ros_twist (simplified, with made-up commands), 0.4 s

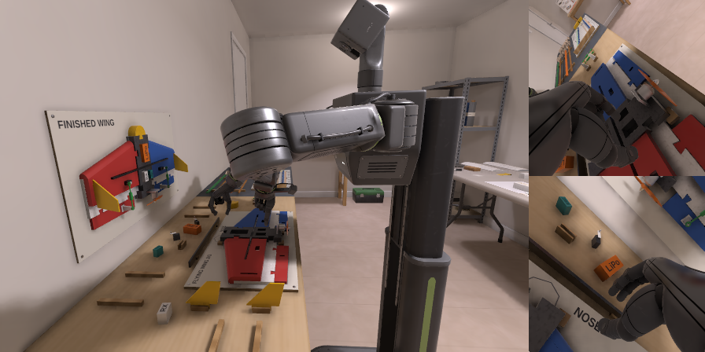R 530 -128 78, 0 0 -100, 100 0 0, 31, tips 13 18 104, 20 60 105, 5 62 105, -8 34 56, -18 33 50. L 347 8 109, 13 0 -99, 2 100 1, 25, tips 13 -13 104, 13 -65 106, 5 -36 62, -9 -34 55, -18 -33 50. Base. Camera 286 770 426, 8 -97 -23, -100 -8 -3

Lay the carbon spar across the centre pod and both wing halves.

right_twist: {linear: {x: 0.062, y: 0.126, z: -0.027}, angular: {x: 0.00, y: 0.00, z: 0.00}}
right_gripper: {position: 0.027}
right_thumb: {thumb_x: 0.000, thumb_y: 0.000, thumb_z: 0.002}
right_index: {index_x: 0.000, index_y: -0.001, index_z: 0.001}
right_middle: {middle_x: 0.000, middle_y: -0.006, middle_z: 0.000}
right_ring: {ring_x: 0.000, ring_y: 0.000, ring_z: 0.002}
right_little: {little_x: -0.001, little_y: 0.000, little_z: 0.002}
left_twist: {linear: {x: 0.085, y: 0.186, z: -0.003}, angular: {x: 0.00, y: 0.10, z: 0.03}}
left_gripper: {position: 0.025}
left_thumb: {thumb_x: 0.000, thumb_y: 0.000, thumb_z: 0.000}
left_index: {index_x: 0.000, index_y: 0.000, index_z: 0.000}
left_middle: {middle_x: 0.000, middle_y: 0.000, middle_z: 0.000}
left_ring: {ring_x: 0.000, ring_y: 0.000, ring_z: 0.000}
left_little: {little_x: 0.000, little_y: 0.000, little_z: 0.000}
cmd_vel: {linear: {x: 0.000, y: 0.000}, angular: {z: 0.000}}
